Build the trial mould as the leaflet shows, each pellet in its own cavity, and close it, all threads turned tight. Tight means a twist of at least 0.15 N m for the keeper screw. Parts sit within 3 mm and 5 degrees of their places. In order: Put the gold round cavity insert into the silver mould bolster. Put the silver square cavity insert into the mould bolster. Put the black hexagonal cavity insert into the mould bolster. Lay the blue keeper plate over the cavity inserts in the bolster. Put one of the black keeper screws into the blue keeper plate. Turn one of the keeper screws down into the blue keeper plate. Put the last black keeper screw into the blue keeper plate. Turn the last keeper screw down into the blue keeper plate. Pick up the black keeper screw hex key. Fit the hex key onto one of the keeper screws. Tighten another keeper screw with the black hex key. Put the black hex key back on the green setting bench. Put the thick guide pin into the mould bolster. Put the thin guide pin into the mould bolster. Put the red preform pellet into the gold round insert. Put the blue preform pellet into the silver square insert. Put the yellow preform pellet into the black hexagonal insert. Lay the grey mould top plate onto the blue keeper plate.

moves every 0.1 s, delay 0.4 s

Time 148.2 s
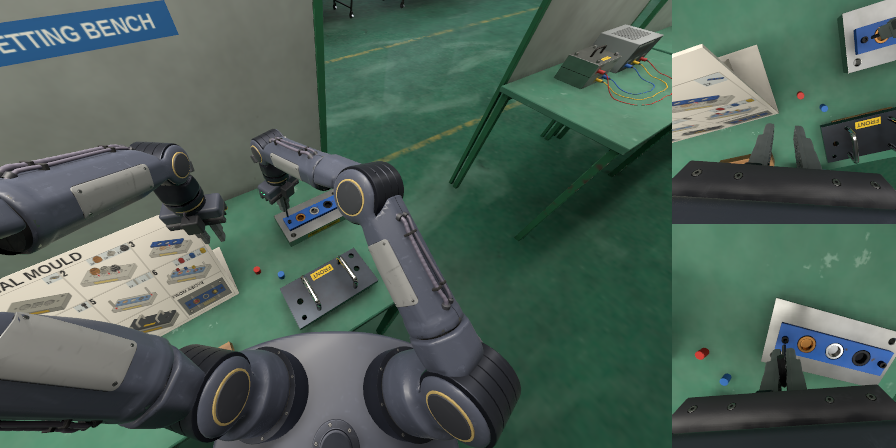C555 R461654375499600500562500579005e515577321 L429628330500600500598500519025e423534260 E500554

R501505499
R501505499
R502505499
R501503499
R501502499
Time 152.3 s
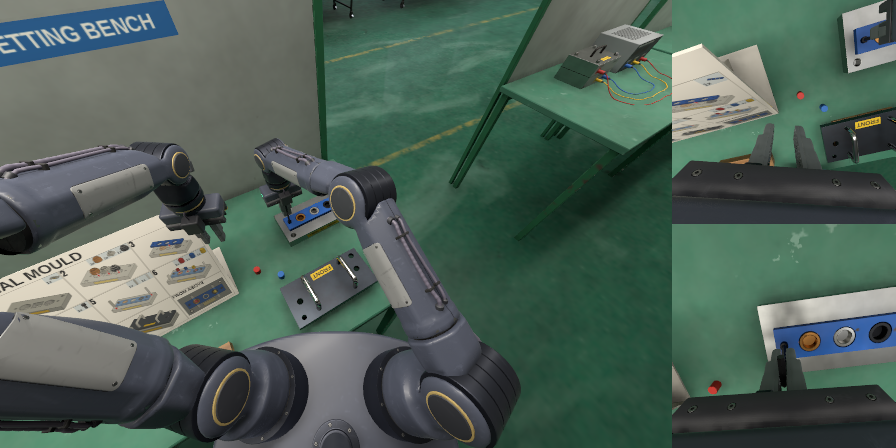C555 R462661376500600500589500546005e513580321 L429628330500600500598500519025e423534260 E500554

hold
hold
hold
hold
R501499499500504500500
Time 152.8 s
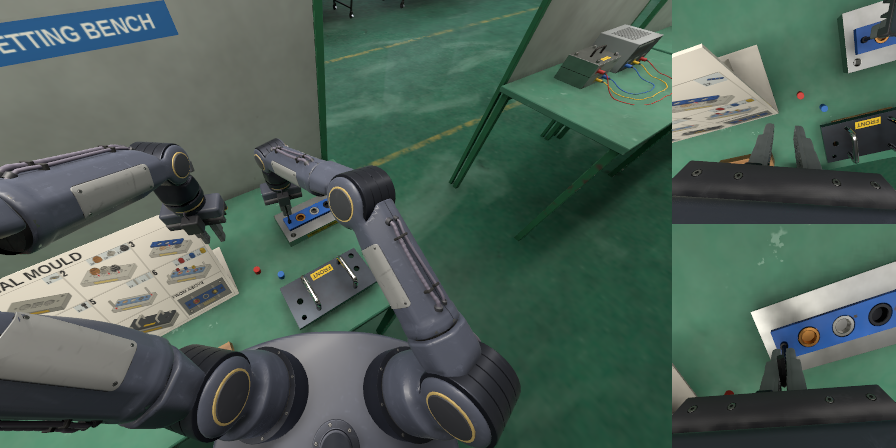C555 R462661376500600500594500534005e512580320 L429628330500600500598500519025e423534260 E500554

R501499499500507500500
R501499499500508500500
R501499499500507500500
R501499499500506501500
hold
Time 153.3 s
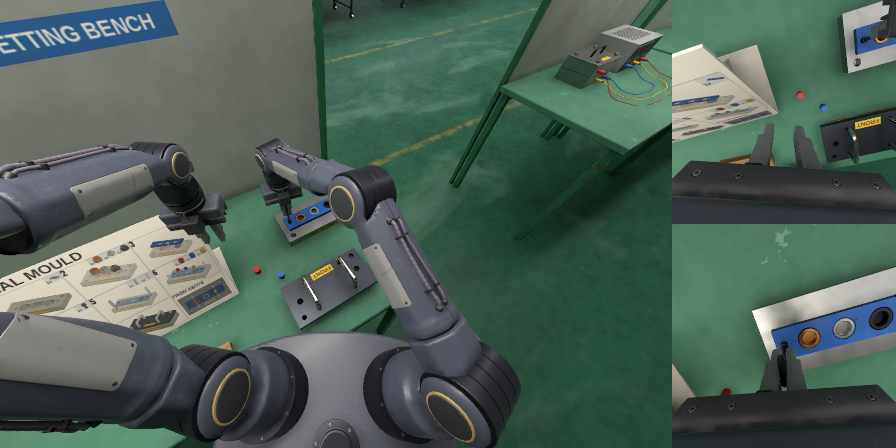C555 R462661376500600500594500533005e512579320 L429628330500600500598500519025e423534260 E500554

hold
hold
hold
R501499499500495501500
R501497499500490501500
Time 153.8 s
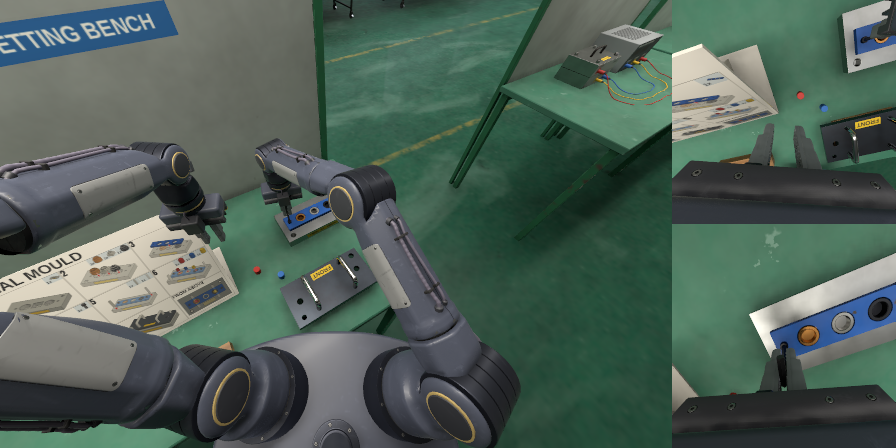C555 R462661376500600500597500526005e512579320 L429628330500600500598500519025e423534260 E500554

R502488500500491500500
R506478502500495500500
R518469507500496500500
R532466514500495500500
R543469521500495500500
R551474527500496500500
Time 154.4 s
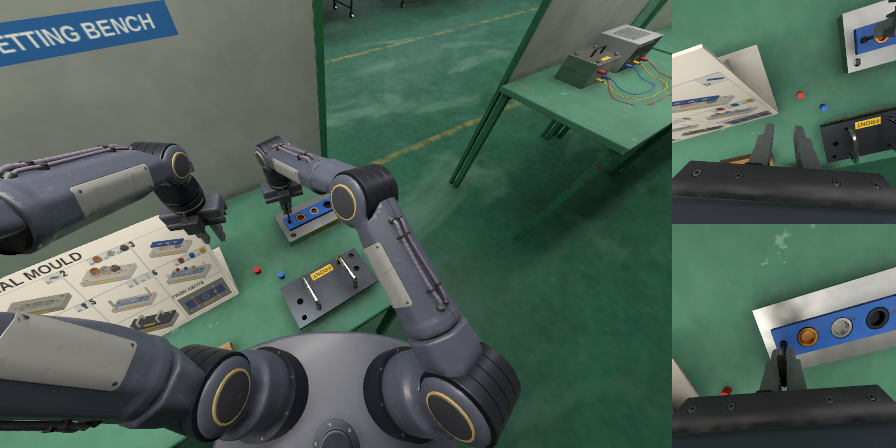C555 R462658376499600500593501536005e513579320 L429628330500600500598500519025e423534260 E500554

R554486531500496499500
R553498532500496499500
R547510531500496500500
R541517529501496500500
R528519520501497500500
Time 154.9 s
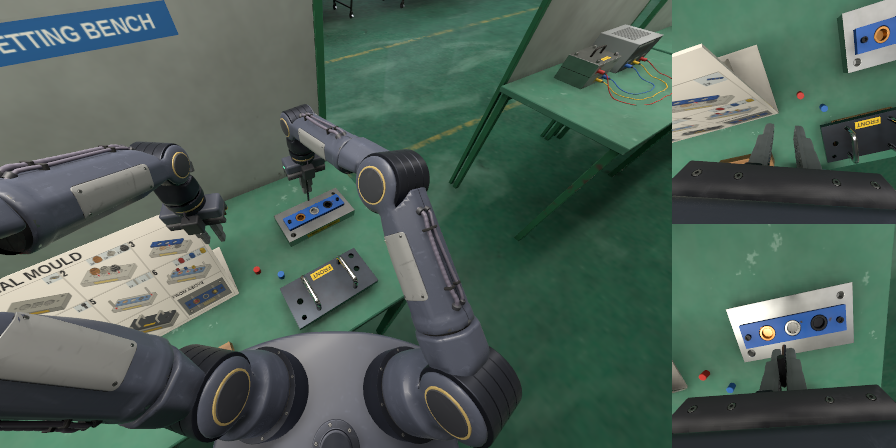C555 R482643387499600500590501543005e524572322 L429628330500600500598500519025e423534260 E500554

R514517510500498500500
R505509502
R502503500
R501499499501500500500
hold
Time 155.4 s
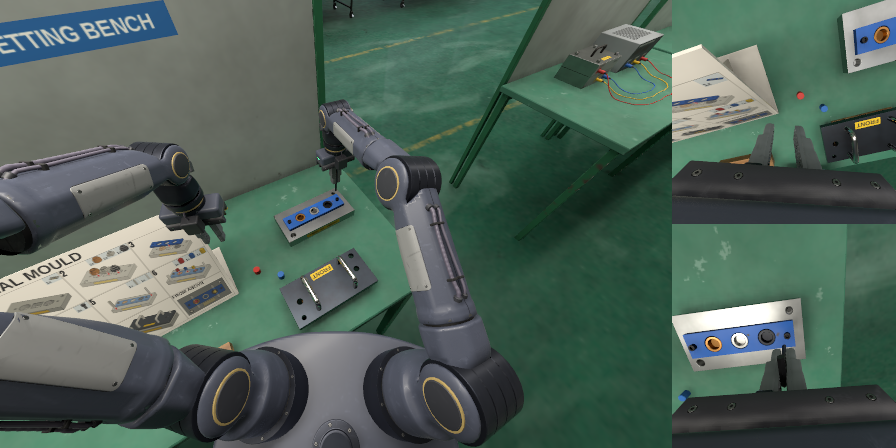C555 R502650401499600500587501549005e533580329 L429628330500600500598500519025e422534260 E500554

hold
hold
R500501499500499500500
R500504498
R501505498
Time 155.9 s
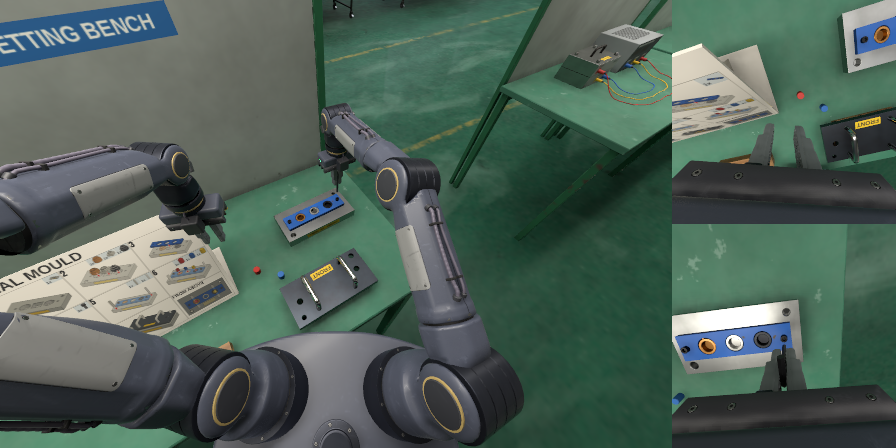C555 R502652401500600500587500549005e534582330 L429628330500600500598500519025e423534260 E500554

R501505498
R501505499
R501506498
R501505498
R501505498
R501505499
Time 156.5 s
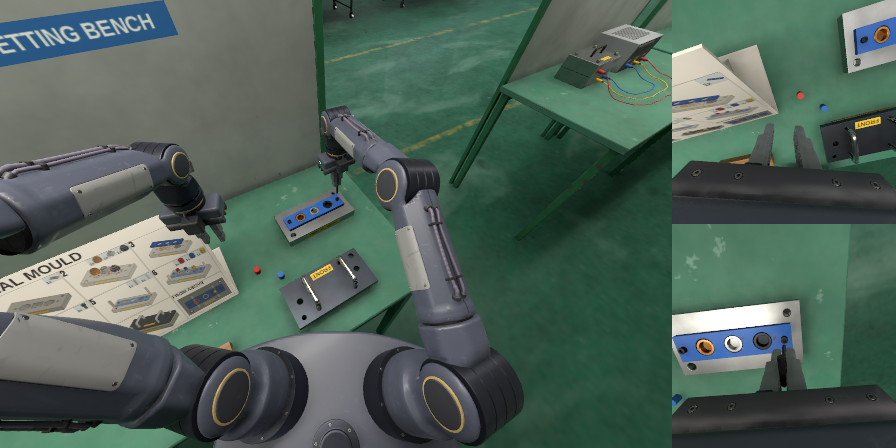C555 R502654401500600500587500550005e534582330 L429628330500600500598500519025e423534260 E500554

R501505499
R501505498
R501504498
R501503499
R501503499
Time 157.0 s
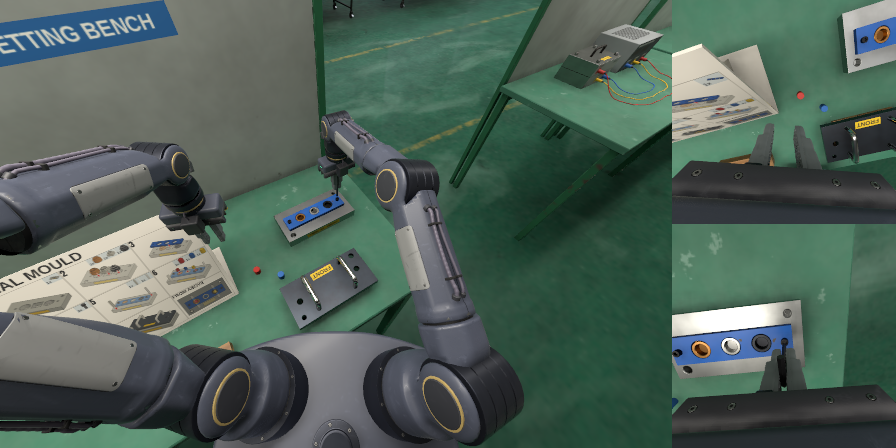C555 R502657401500600500587500550005e534583330 L429628330500600500598500519025e423534260 E500554

R501503499
R501502499
R501502499500499499500
hold
R501499499500500500500
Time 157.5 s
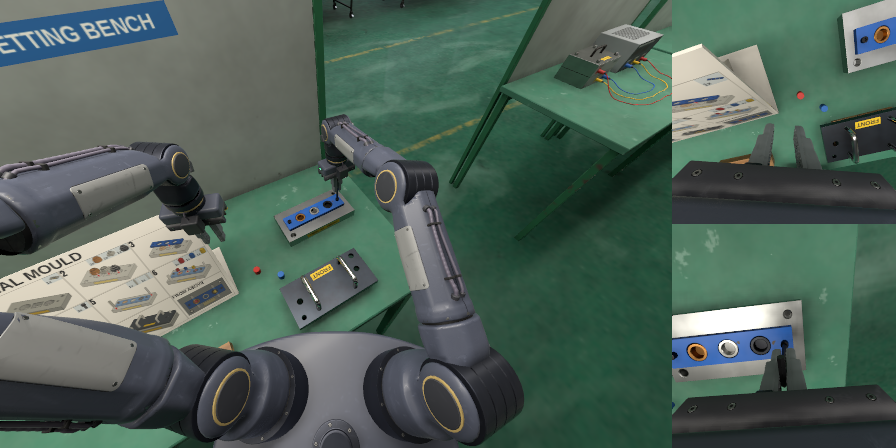C555 R502660401500600500587500550005e534584331 L429628330500600500598500519025e423534260 E500554

hold
hold
hold
hold
hold
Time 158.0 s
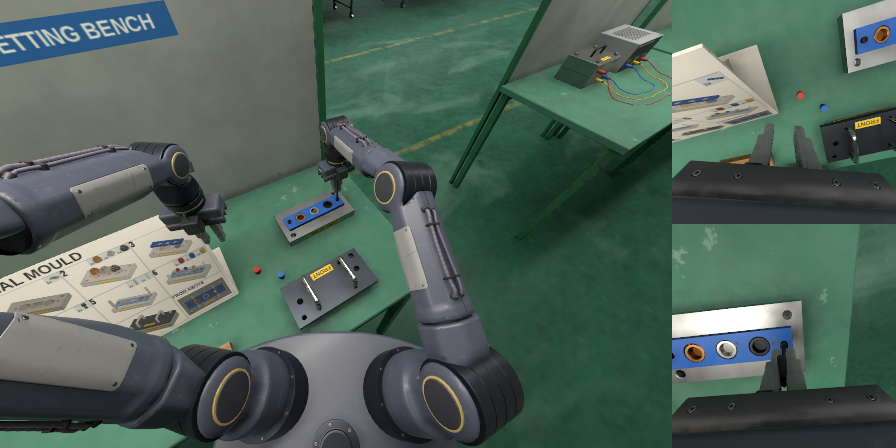C555 R502661401501600500586500551005e533585331 L429628330500600500598500519025e423534260 E500554

R500500499
R500501499
hold
R500501498
hold
R501501497
hold
R502501498
hold
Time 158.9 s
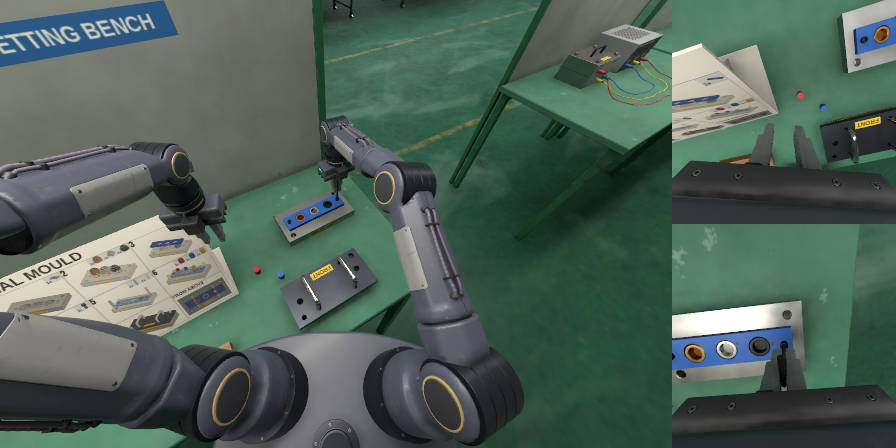C555 R502661401501600500586500550005e533585331 L429628330500600500598500519025e423534260 E500554

R502501499
R501501499
R500501500500501500500
R501501499500505500500
R501501499501509500500
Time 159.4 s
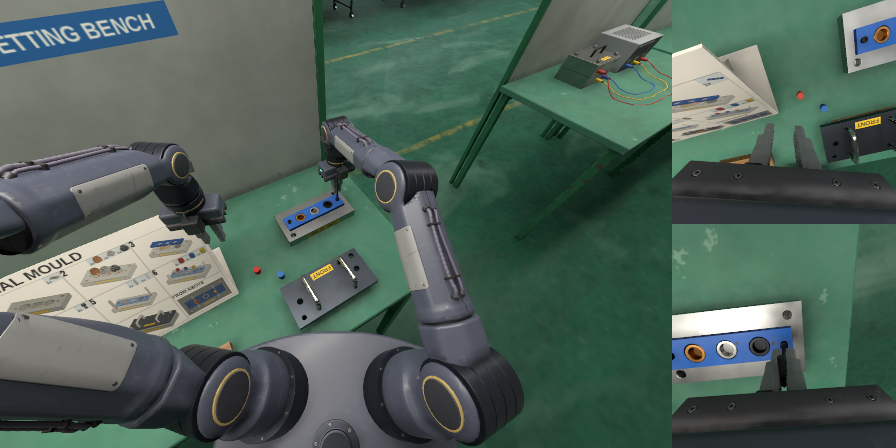C555 R503661401500600500586500551005e534584331 L429628330500600500598500519025e423534260 E500554

R501501498501511500500
R501499498500512500500
R501499499500512500500
R501499499500512500500
R501499499500512500500
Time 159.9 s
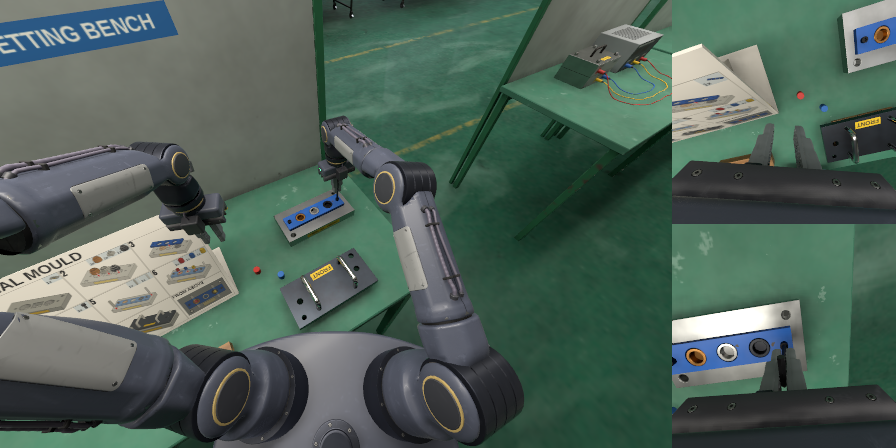C555 R503661401500600500589500545005e533585331 L429628330500600500598500519025e423534260 E500554

R501499499500512500500
R501499499500512500500
R501500498500512500500
R501500498500512500500
R501500498500512501500
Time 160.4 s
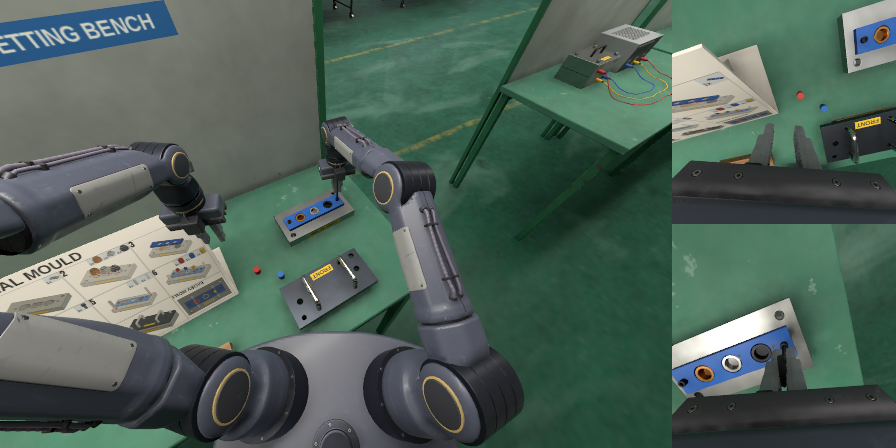C555 R503661401501600500597500524005e533585331 L429628330500600500598500519025e423534260 E500554

R501500498500512501500
R501500498500512500500
R501500499500512500500
R501500499499512500500
R501500499500512501500
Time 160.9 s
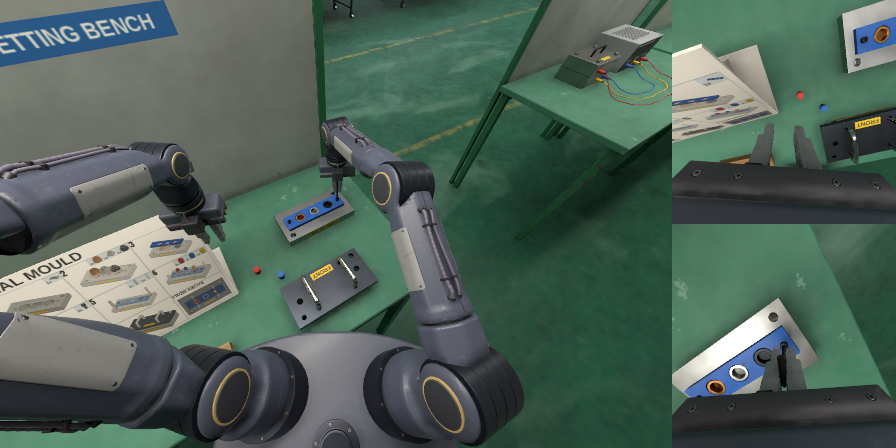C555 R503661401501600500600499502005e532584330 L429628330500600500598500519025e423534260 E500554

R501500498500512500500
R501499498500511500500
R501499498500511500500
R501499498500512501500
R501499498500512501500
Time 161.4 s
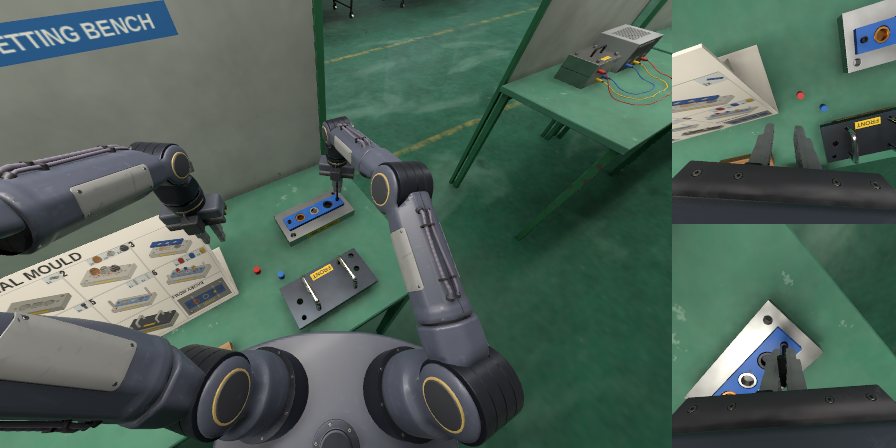C555 R503661401500600500598500480005e532584330 L429628330500600500598500519025e423534260 E500554

R501499498500512500500
R501499498500512500500
R501499498499512500500
R501499498499512500500
R501499498500512500500
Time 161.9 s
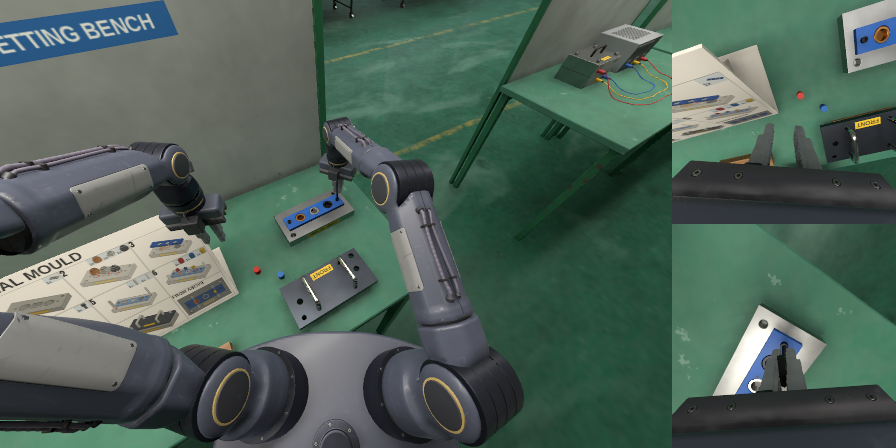C555 R503661401500600500592500460005e531583330 L429628330500600500598500519025e423534260 E500554

R501499498500512500500
R501499498500512500500
R501499498500511500500
R501499498500511501500
R501499498500512501500
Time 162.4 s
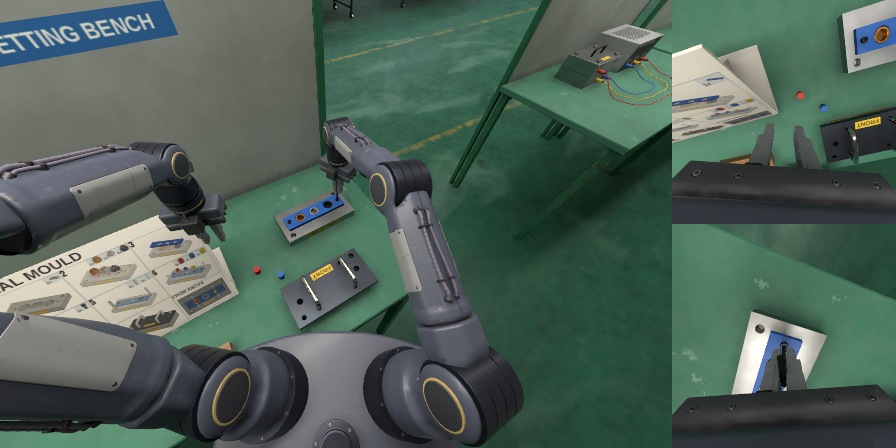C555 R504661401500600500580500441005e531583330 L429628330500600500598500519025e423534260 E500554

R501499498500512500500
R501499498500512500500
R501499498499512500500
R501499498499512500500
R501499498500512500500
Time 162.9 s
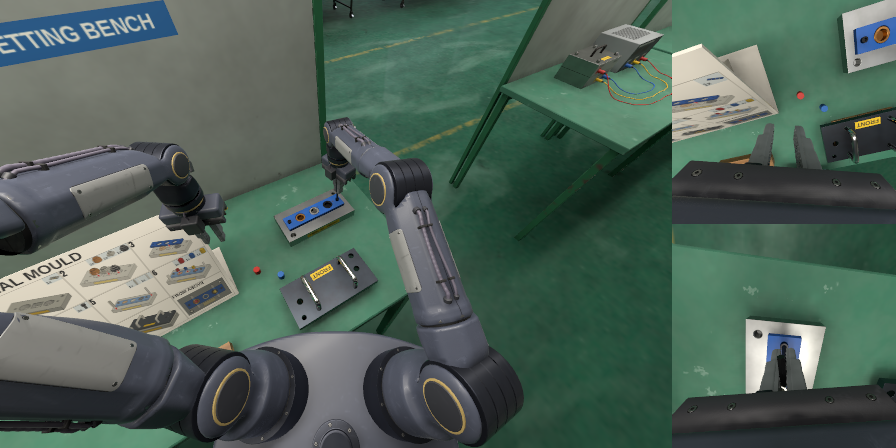C555 R504661401500600500566500425005e530582329 L429628330500600500598500519025e423534260 E500554

R501499498500511500500
R501499498500509500500
R501499498500506500500
R501499499500498500500
hold
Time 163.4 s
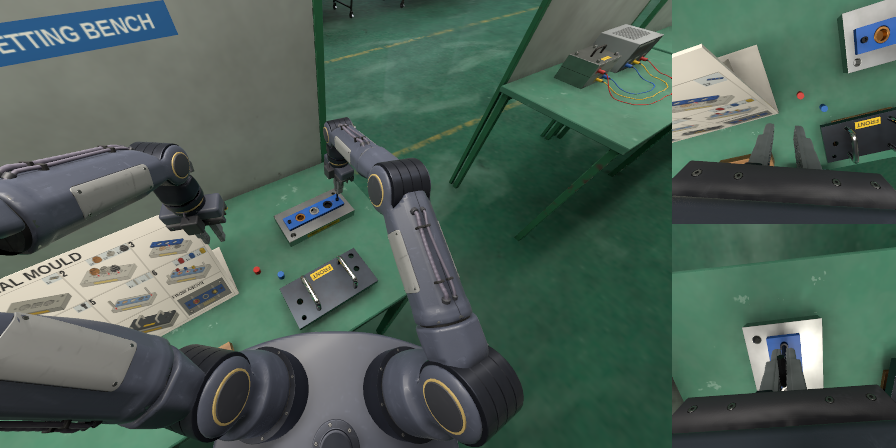C555 R504661400500600500548500412005e530582329 L429628330500600500598500519025e423534260 E500554

hold
hold
hold
R501499499500504500500
R501499499500507500500
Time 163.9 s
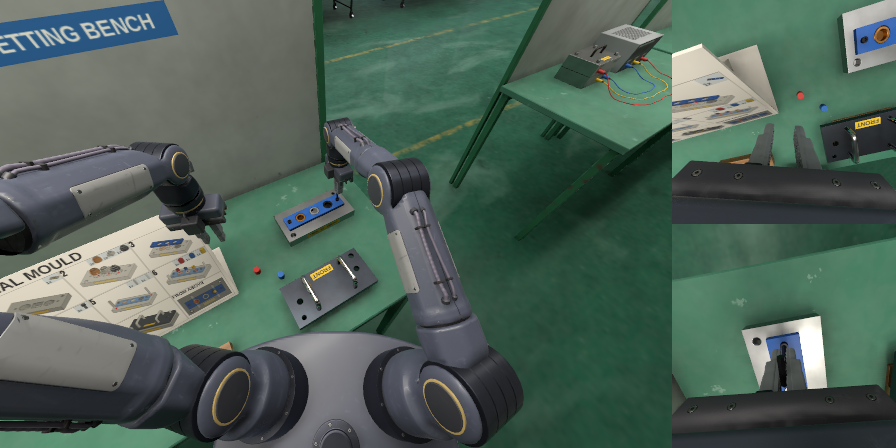C555 R504661400500600500544500410005e529582329 L429628330500600500598500519025e423534260 E500554

R501499498500508500500
R501499498500508500500
R501499499500506500500
hold
R501499499500502500500
hold
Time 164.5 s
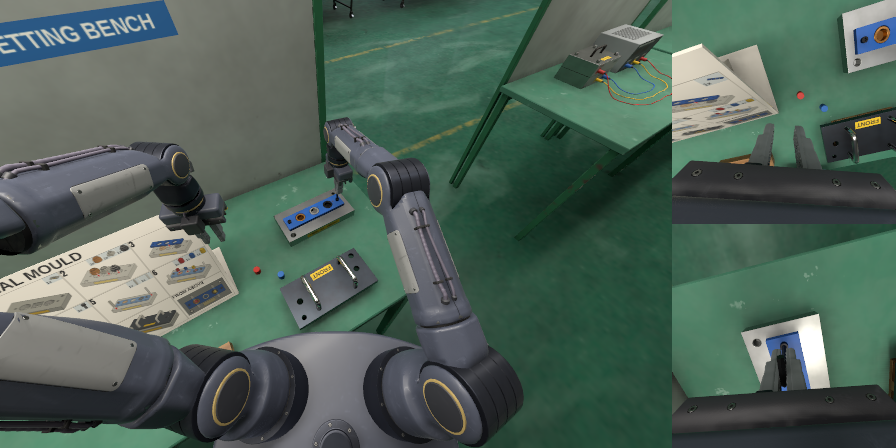C555 R504661400500600500537499407005e529582329 L429628330500600500598500519025e423534260 E500554

hold
R501499499500496500500
R500498499500490500500 L501499501500499499500
R498491498501489501500 L500497510500491495500
R493484496501490504500 L499494522499482489500
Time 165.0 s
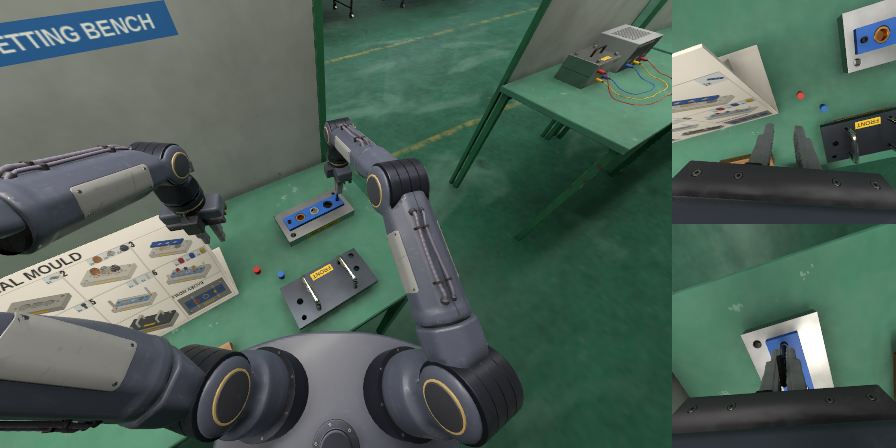C555 R504661400500600499533499406005e529582329 L429628330500600500598500519025e423534260 E500554

R476478490501486510500 L497491536497473483500
R460479484502479514500 L496490545494467479500
R444479478504472518500 L494490549491463477500
R436481475506469521500 L493493547488464477500
R433482474510467523500 L492500547485466477500
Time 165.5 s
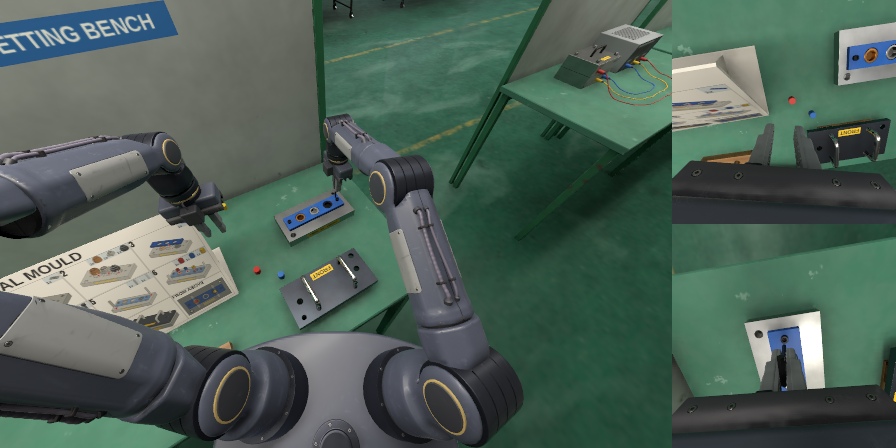C555 R502657400496600500548502412005e530580328 L428626337511599500593490536025e423534264 E500554

R433483474513467523500 L493510547482467477500
R432486474516467524500 L496522545480468477500
R437489476517471523500 L502529538480472479500
R450491480515477519500 L511530526482479483500
R467493486511485513500 L519524512487487488500
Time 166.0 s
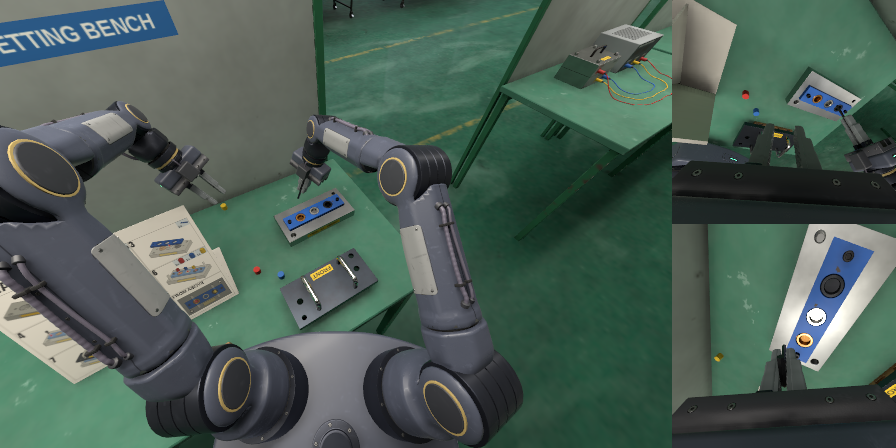C555 R470647388462592501580534451005e533571324 L424624363551586499543476587025e422543291 E500554

R483496491507492507500 L522519504493492494500
R495498496 L519515500498497498500
L511508499
hold
hold
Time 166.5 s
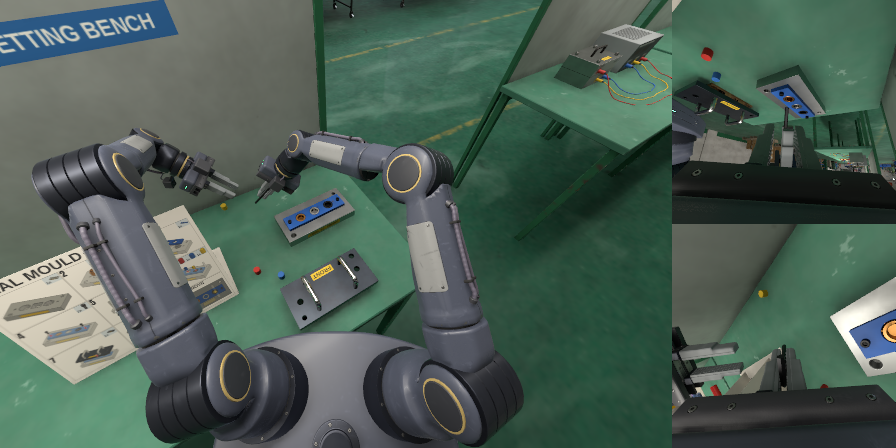C555 R444643378434576500575566497005e536573326 L429638377575566499502500600025e416564313 E500554

hold
R501499499
hold
L502498499
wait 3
L511507499
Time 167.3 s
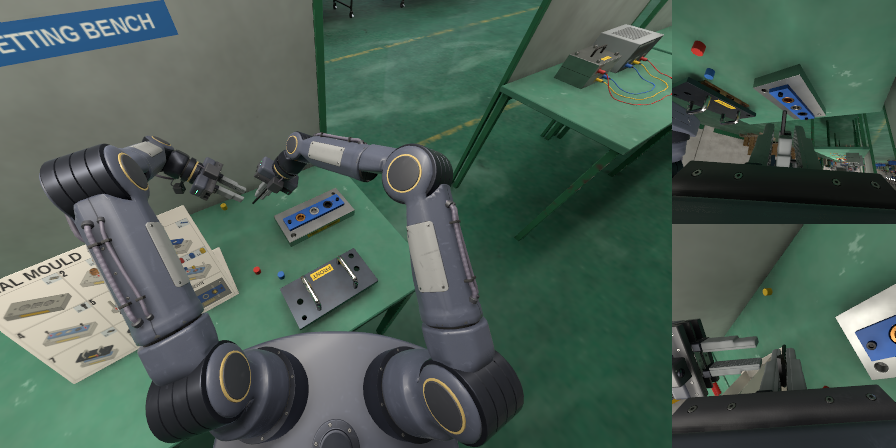C555 R443643378434575501575566498005e536573326 L432641377575566499501500600025e417565314 E500554

L519515499
L521516499500501500500
L515512498
L509506498
hold
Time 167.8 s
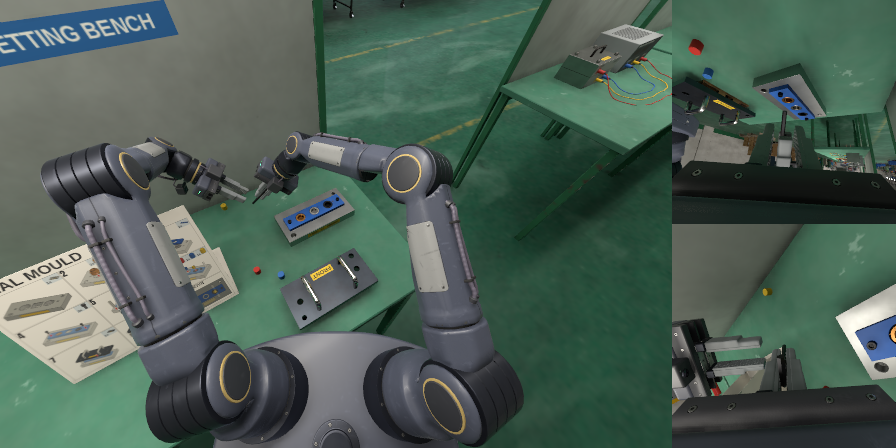C555 R443643378434575501575566498005e536573326 L435643377575566499501500600025e417565314 E500554

L501499499
L501499499500500500476
hold
hold
hold
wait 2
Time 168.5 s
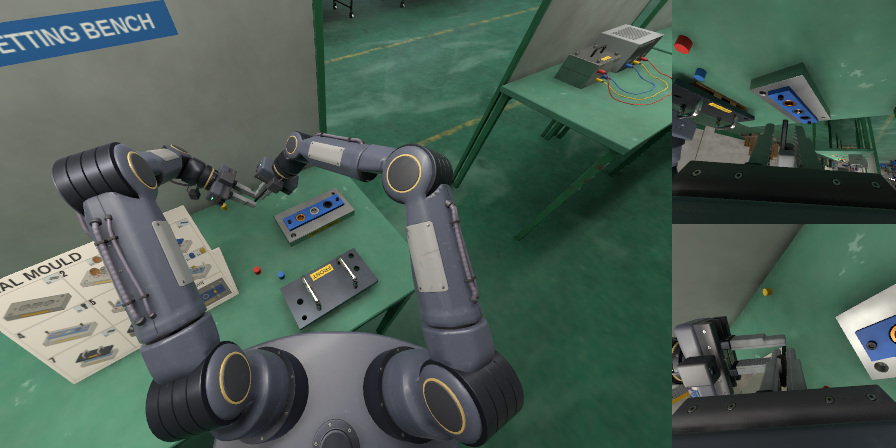C555 R443643378434575501575566498005e536573326 L440648377575566499502500600025e419565316 E500554

hold
hold
R501499499500500500519
hold
hold
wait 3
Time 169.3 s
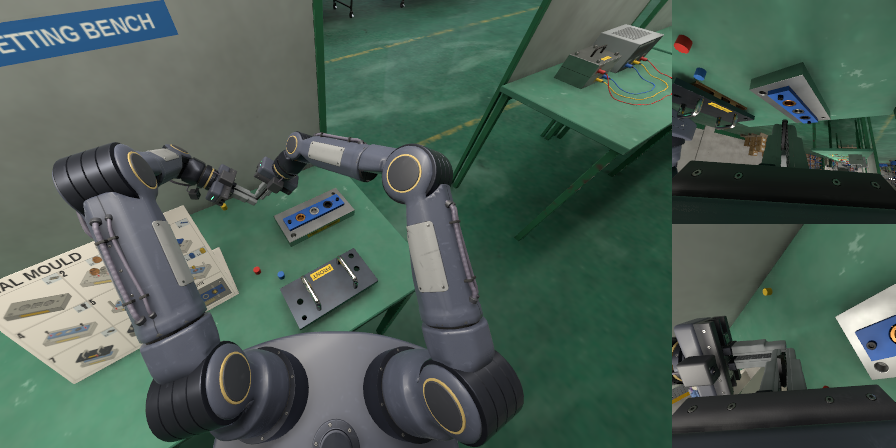C555 R443643378434575500575566498005e536573326 L440647377575566499502500600006e419565316 E500554

R505495499
R513486499
R519478499 L501499499
R521476498
R521477498
R520480498
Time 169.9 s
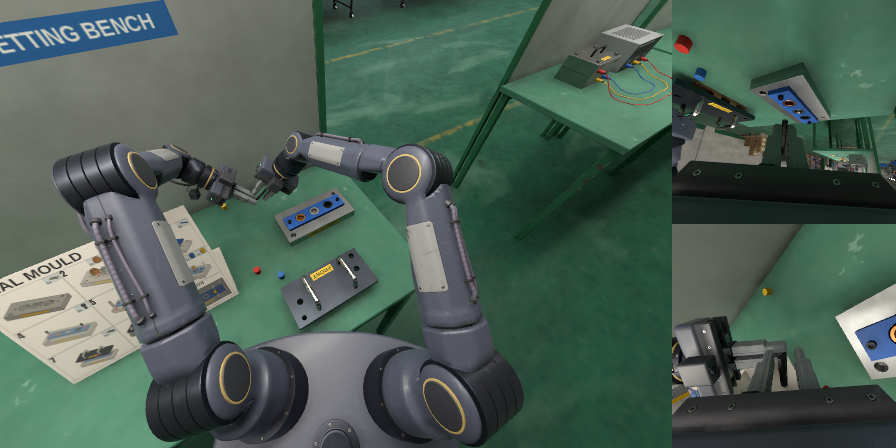C555 R443642378434575500575566498024e536573326 L440648377575566499502500600006e419565316 E500554

R525483495500499497500 L497501500504503502500
R534488489500499494500 L490504500511509504500
R546491483500500491500 L480509501518518508500
R557495478500500489500 L469514503524525511500
R564496475500500488500 L462517503527530512500
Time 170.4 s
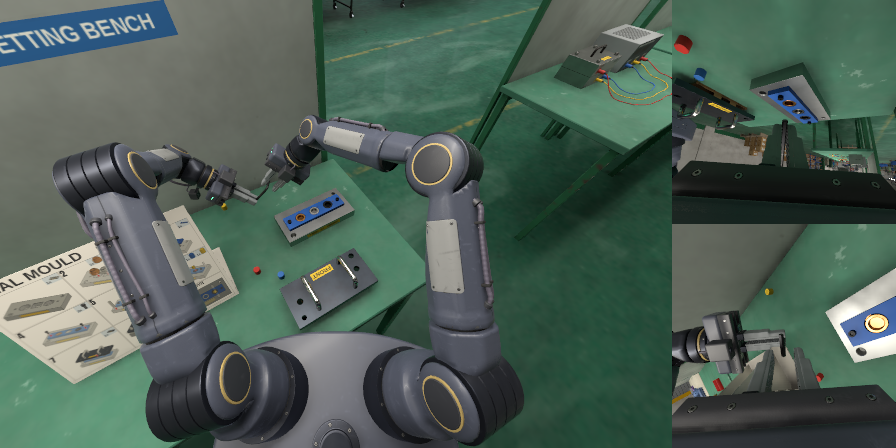C555 R453631378434575501575566498024e544565322 L440648377575566499502500600006e419566316 E500554

R566497474500500487500 L461517502527532512500
R566498473500499486500 L464516500526534513500
R568499472500499485500 L469513498525536514500
R566501472500499485500 L475510497522536513500
R566502471499500484500 L478508497521538513500
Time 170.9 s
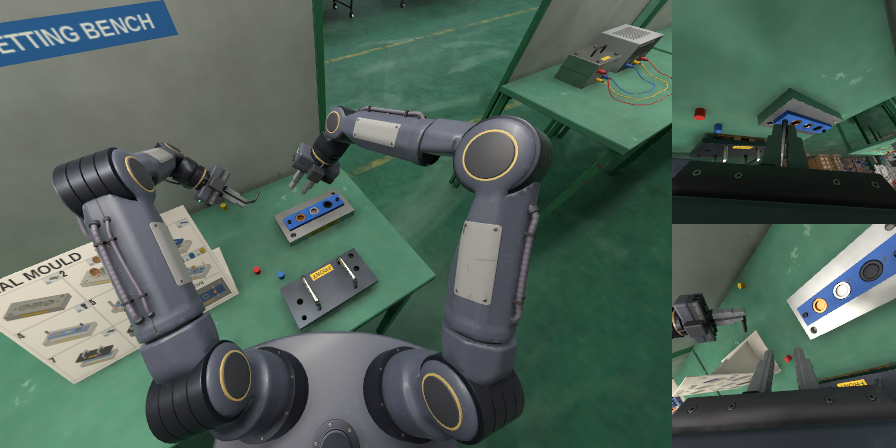C555 R478627369447585501585553499024e557552311 L427653379564576498538470588006e415569316 E500554

R568502471499500483500 L479509497519539513500
R567502472500500485500 L481508496517539513500
R566501473500499486500 L481509497515540513500
R564501474500499487500 L480510498513541514500
R555500478500500488500 L478513500511542514500
